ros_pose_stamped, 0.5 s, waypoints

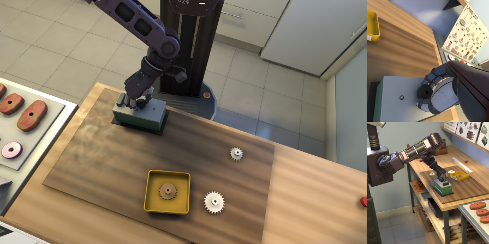R 462 -118 98, 0 0 -100, 67 -75 0, 24, tips 13 21 104, 21 56 105, 5 58 105, -9 35 48, -18 34 43. Base. Camera 817 -14 665, -48 4 -88, -8 99 9
pose: {position: {x: 0.4617, y: -0.1179, z: 0.0982}, orientation: {x: -0.934, y: -0.357, z: 0.001, w: 0.000}}
gripper: {position: 0.0236}
thumb: {thumb_x: 0.0131, thumb_y: 0.0208, thumb_z: 0.1044}
index: {index_x: 0.0205, index_y: 0.0560, index_z: 0.1051}
middle: {middle_x: 0.0052, middle_y: 0.0580, middle_z: 0.1045}
ring: {ring_x: -0.0085, ring_y: 0.0346, ring_z: 0.0476}
little: {little_x: -0.0180, little_y: 0.0340, little_z: 0.0433}
base: {forward: 0.0000, left: 0.0000, turn_left: 0.000}

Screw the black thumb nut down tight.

pose: {position: {x: 0.4614, y: -0.1192, z: 0.0978}, orientation: {x: -0.992, y: 0.128, z: 0.002, w: -0.003}}
gripper: {position: 0.0087}
thumb: {thumb_x: 0.0133, thumb_y: 0.0296, thumb_z: 0.1024}
index: {index_x: 0.0193, index_y: 0.0509, index_z: 0.1040}
middle: {middle_x: 0.0052, middle_y: 0.0548, middle_z: 0.1034}
ring: {ring_x: -0.0087, ring_y: 0.0359, ring_z: 0.0472}
little: {little_x: -0.0178, little_y: 0.0338, little_z: 0.0432}
base: {forward: -0.0002, left: 0.0001, turn_left: 0.000}
